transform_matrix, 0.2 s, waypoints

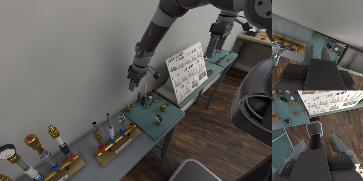R 327 -125 383, 0 0 -100, 0 -100 0, 94. L 542 196 212, 24 6 -97, 19 -98 -1, 30. Base. Camera 124 585 677, 54 -53 -65, -69 -72 1
right matrix: 1.000 0.000 -0.001 0.327 0.000 -1.000 -0.002 -0.125 -0.001 0.002 -1.000 0.383; gripper: 0.094
left matrix: 0.952 0.189 0.239 0.542 0.180 -0.982 0.056 0.196 0.246 -0.010 -0.969 0.212; gripper: 0.030
base: 0.000 0.000 0.000

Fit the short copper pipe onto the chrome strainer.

right matrix: 1.000 0.000 -0.001 0.327 0.000 -1.000 -0.001 -0.125 -0.001 0.001 -1.000 0.383
left matrix: 0.966 0.102 0.235 0.561 0.099 -0.995 0.025 0.150 0.237 -0.001 -0.972 0.179
